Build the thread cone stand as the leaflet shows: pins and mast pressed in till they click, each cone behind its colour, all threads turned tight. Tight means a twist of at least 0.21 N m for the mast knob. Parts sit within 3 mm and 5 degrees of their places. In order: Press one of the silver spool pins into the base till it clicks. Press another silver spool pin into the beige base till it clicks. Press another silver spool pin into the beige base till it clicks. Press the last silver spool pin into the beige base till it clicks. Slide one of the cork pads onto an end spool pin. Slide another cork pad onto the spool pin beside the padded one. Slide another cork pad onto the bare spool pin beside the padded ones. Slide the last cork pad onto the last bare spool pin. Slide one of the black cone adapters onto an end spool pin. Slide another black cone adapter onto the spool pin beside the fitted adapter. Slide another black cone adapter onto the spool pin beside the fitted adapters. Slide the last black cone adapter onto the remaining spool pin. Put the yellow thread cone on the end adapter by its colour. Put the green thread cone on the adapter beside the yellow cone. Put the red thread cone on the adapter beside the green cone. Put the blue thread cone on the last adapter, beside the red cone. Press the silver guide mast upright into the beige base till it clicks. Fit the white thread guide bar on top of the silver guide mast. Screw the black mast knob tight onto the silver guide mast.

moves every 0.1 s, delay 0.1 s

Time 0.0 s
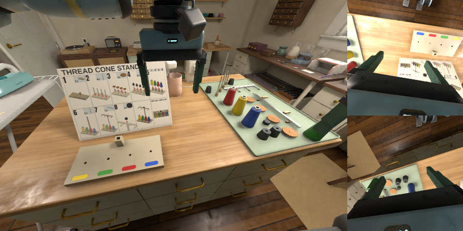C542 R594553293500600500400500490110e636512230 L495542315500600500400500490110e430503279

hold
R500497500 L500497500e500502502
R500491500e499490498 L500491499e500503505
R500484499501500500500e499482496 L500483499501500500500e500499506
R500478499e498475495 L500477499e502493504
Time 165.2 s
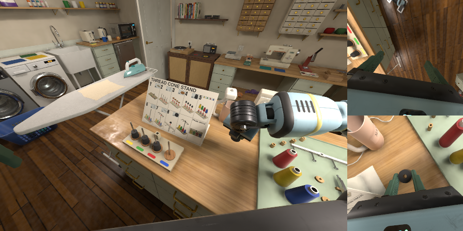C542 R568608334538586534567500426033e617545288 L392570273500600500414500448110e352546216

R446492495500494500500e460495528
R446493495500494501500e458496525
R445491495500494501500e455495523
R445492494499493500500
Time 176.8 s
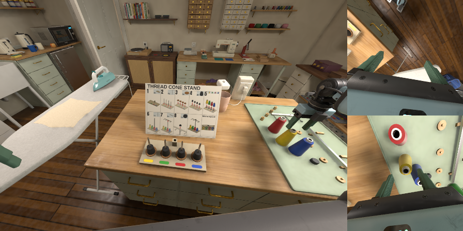C542 R650611346500600500599500488063e631547272 L392570273500600500414500448110e352546216

hold
R501507502500500501500
R502515503
R502522502
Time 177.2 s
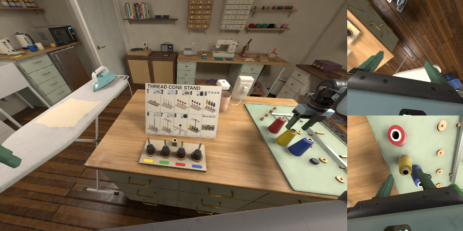C542 R650613346500600500599500487063e631547273 L392570273500600500414500448110e352546216

R501525500
R500524499e497506504
R500520500500500500460e496504504
R500512500501500500460
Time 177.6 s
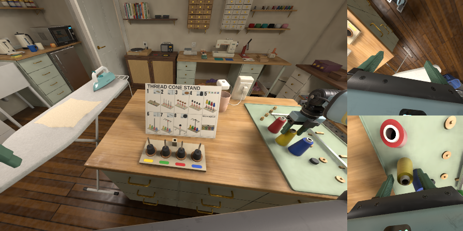C542 R650623347500600500599500487063e629551275 L392570273500600500414500448110e351546216

R500506500500500500460
R500500500500500500460
R500500500500500500490
R500500500500500500490
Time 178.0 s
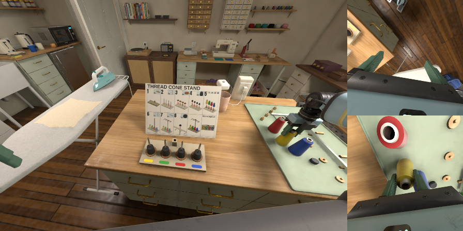C542 R651625347500600500599500487042e629552276 L392570273500600500414500448110e351546216

R500500500500500500490
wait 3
R500498500
R498494500
R493484500
R486475499
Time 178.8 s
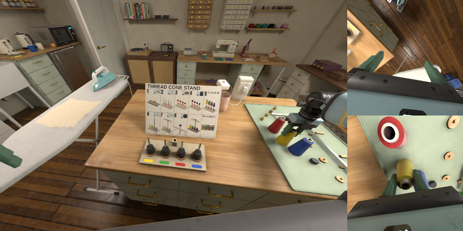C542 R650624347500600500599500487042e629551275 L392570273500600500414500448110e351546216

R470475497
R456480496
R449484496
R447488496500500500500
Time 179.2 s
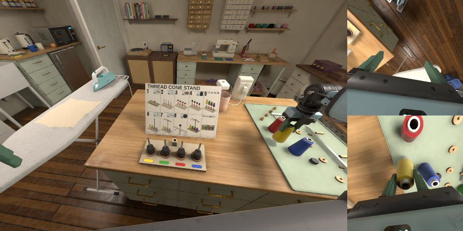C542 R638615346500600500599500487042e632547270 L392570273500600500414500448110e351546216

R446489495
R446489495500500500500e497492504
R446489495e494490509
R446489496
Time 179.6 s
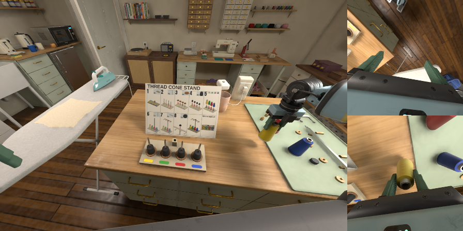C542 R614609344500600500599500487042e632544270 L392570273500600500414500448110e351546216

R447490496
R447489496
R446490495500500500500
R446489495e483488519
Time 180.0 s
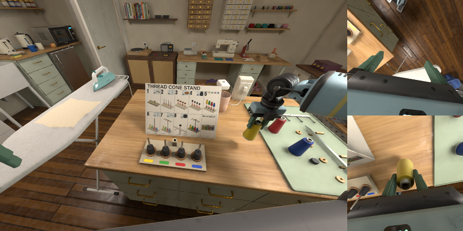C542 R590605342500600500599500487042e628541276 L392570273500600500414500448110e352546216

R447489495
R446489496
R446490496
R447489496
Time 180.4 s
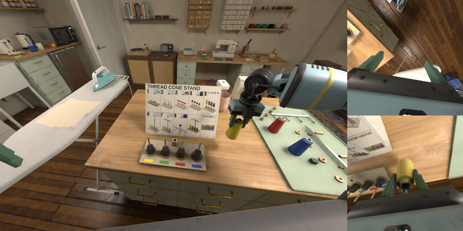C542 R566600340500600500599500487042e619537286 L392570273500600500414500448110e352546216

R447489495e470489522
R446490495501500500500e466488522
R446489496e465489520
R446488496e461489519
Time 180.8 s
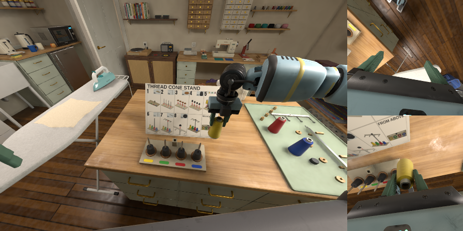C542 R542595338500600500599500487042e605532296 L392570273500600500414500448110e351546216

R447489496
R447490496
R446490496
R446489495
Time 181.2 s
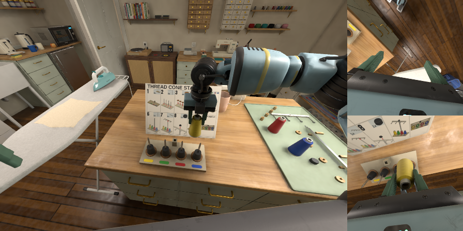C542 R518591336500600500599500487042e587529304 L392570273500600500414500448110e351546216

R447489495
R447489496
R446489496
R447490495
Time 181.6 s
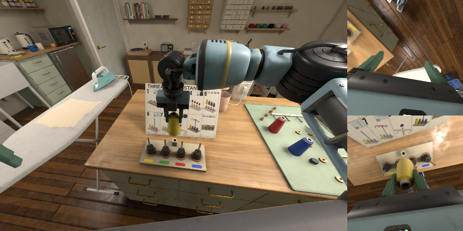C542 R494586334500600500599500487042e566527308 L392570273500600500414500448110e352546216

R449495495
R453502496
R469510498
R485515499
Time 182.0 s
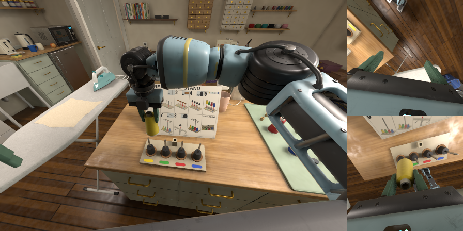C542 R472584333500600499599500487042e544528306 L392570273500600500414500448110e352546216

R496511500
R500504500
hold
hold
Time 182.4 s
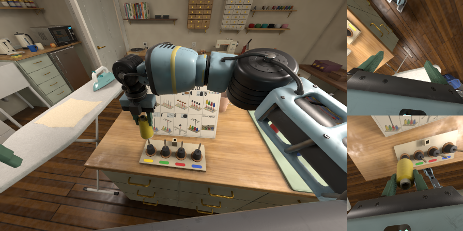C542 R468588332500600500599500487042e540530306 L392570273500600500414500448110e351546216

hold
hold
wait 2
R500508499e500501500
R500518498499501501500e501506502
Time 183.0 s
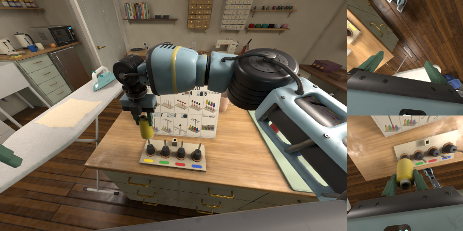C542 R468588332500600500599500487042e540530306 L392570273500600500414500448110e352546216

R499529497498500501500
R500537498498500501500
R500541498
R500541499
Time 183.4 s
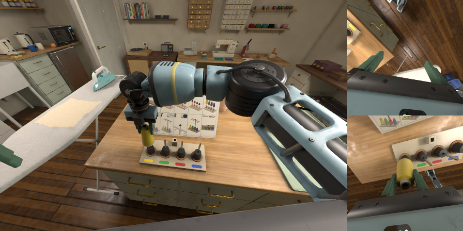C542 R468602331499600498599501487042e540536307 L392570273500600500414500448110e352546216

R499535499
R500527500
R500520500
R500514500500500500518
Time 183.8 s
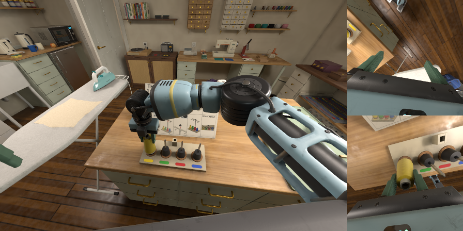C542 R468617331499600498599501487042e539545308 L392570273500600500414500448110e352546216

R500507500
R501502500
hold
R500500500
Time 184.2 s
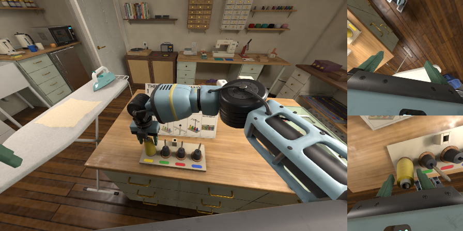C542 R468620331499600498599501487060e539547308 L392570273500600500414500448110e352546216

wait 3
R500500499
R500500498500500500460
R500500498500500500460
R500500499500500500460
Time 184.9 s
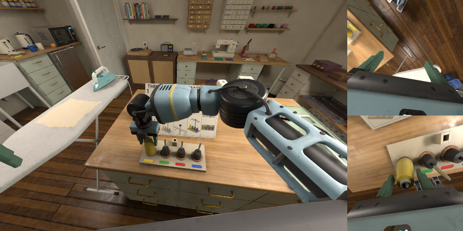C542 R468620331499600498599501487052e539547308 L392570273500600500414500448110e352546216

R500500500500500500490
R500500500500500500490
R500499500500500500490
R500498500
R500498501
R500499502
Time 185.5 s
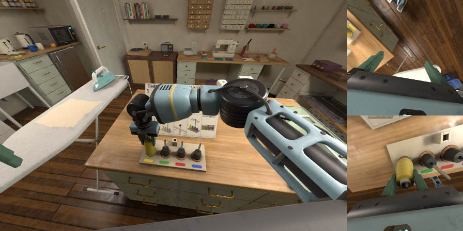C542 R468620331499600498599501487042e539547308 L392570273500600500414500448110e352546216

R500500502
R500502501500500500518
hold
hold
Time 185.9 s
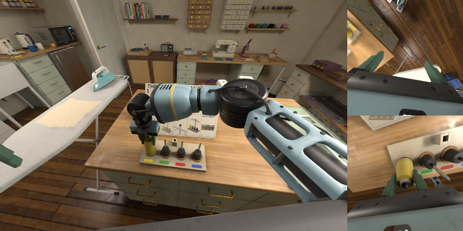C542 R468620331499600498599501487047e539547308 L392570273500600500414500448110e352546216

hold
hold
hold
R500495500
R501488500500500500504
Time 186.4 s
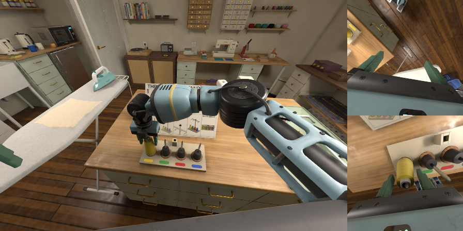C542 R468620331499600498599501487060e539547308 L392570273500600500414500448110e352546216

R504476500
R509465499501500500500
R521462497
R534466495501500500500
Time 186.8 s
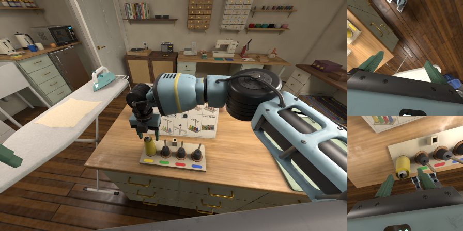C542 R471608331499600499599501487064e542541309 L392570273500600500414500448110e352546216

R545477493502500500500
R551487492502500499500e551480498
R553495491502500499500
R553500491502500499500
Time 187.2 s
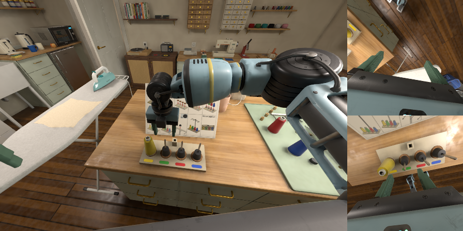C542 R490598328499600502599501487064e561531309 L392570273500600500414500448110e351546216

R554503491502500499500
R554503491
R553503491501500499500
R553503491502500499500
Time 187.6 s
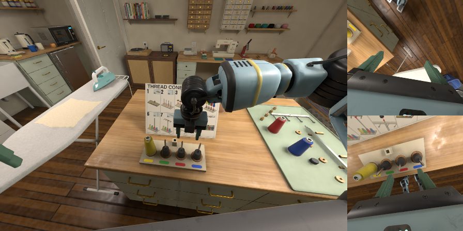C542 R514599323499600505599501487064e585529305 L392570273500600500414500448110e351546216

R553503491502500499500e549500476
R553502491502500499500e548501472
R553502491502500499500e549506468
R553502491502500499500e546510465
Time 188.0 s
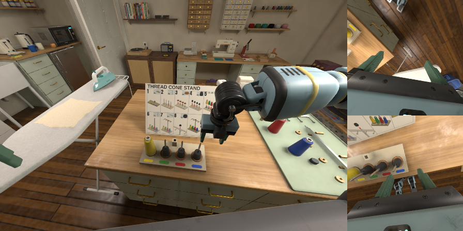C542 R538601319500600509599501487064e607529294 L392570273500600500414500448110e352546216

R553503491502500499500e544513461
R553502491502500499500e542513456
R553502490502500499500e539516452
R553502490502500499500e534520450
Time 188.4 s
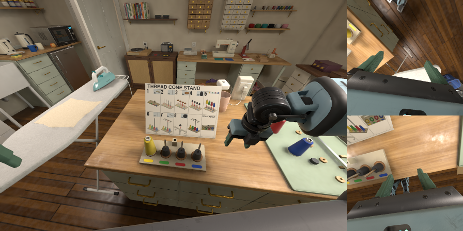C542 R561602315501599513599501487064e626535276 L392570273500600500414500448110e351546216

R552503491502500499500e530523448
R552502491502500499500e525524446
R552502491502500499500
R553503490502501499500
